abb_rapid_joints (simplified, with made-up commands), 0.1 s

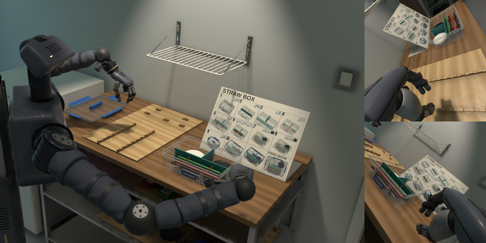R joints 62 52 -47 63 125 -67 -68, 647 -303 915, 23 45 -87, 40 77 50, 20, tips 15 29 125, 24 65 125, 6 64 125, -10 40 66, -22 39 59. L joints 116 96 -96 119 102 -72 -6, 416 382 978, 0 0 -100, -86 51 0, 25, tips 15 -27 124, 24 -67 126, 6 -67 125, -10 -40 66, -21 -39 60. Torso joints 579. Base. Camera 29 -1328 1705, 34 84 -43, 94 -34 6
T_ROB_R: MoveAbsJ [61.9,51.6,-47.1,63.0,125.5,-67.0,-68.2], v10, fine, tool0;
T_ROB_R: g_MoveTo 20.3;
T_ROB_R: Set_thumb [14.8,29.2,124.6];
T_ROB_R: Set_index [23.6,64.6,125.4];
T_ROB_R: Set_middle [6.4,64.4,125.2];
T_ROB_R: Set_ring [-9.9,40.1,65.6];
T_ROB_R: Set_little [-21.6,39.3,59.2];
T_ROB_L: MoveAbsJ [115.8,95.5,-95.9,119.2,101.7,-71.5,-5.7], v10, fine, tool0;
T_ROB_L: g_MoveTo 25.4;
T_ROB_L: Set_thumb [15.2,-26.6,124.2];
T_ROB_L: Set_index [23.6,-66.8,125.7];
T_ROB_L: Set_middle [6.2,-67.2,125.2];
T_ROB_L: Set_ring [-9.7,-40.0,66.2];
T_ROB_L: Set_little [-21.2,-39.1,59.6];
Set_torso [579.3];
Set_base [0.0,0.0,0.0];

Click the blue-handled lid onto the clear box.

T_ROB_R: MoveAbsJ [61.8,51.6,-47.1,63.1,125.4,-66.9,-68.2], v20, fine, tool0;
T_ROB_R: g_MoveTo 20.2;
T_ROB_R: Set_thumb [14.8,29.0,124.7];
T_ROB_R: Set_index [23.6,64.4,125.3];
T_ROB_R: Set_middle [6.4,64.5,125.3];
T_ROB_R: Set_ring [-10.0,40.3,66.0];
T_ROB_R: Set_little [-21.4,39.3,59.7];
T_ROB_L: MoveAbsJ [120.5,100.4,-100.9,113.6,104.8,-74.6,-19.2], v300, fine, tool0;
T_ROB_L: g_MoveTo 25.6;
T_ROB_L: Set_thumb [15.3,-26.1,124.3];
T_ROB_L: Set_index [23.6,-66.9,125.8];
T_ROB_L: Set_middle [6.3,-66.8,124.6];
T_ROB_L: Set_ring [-9.7,-40.1,66.5];
T_ROB_L: Set_little [-21.0,-39.1,59.9];
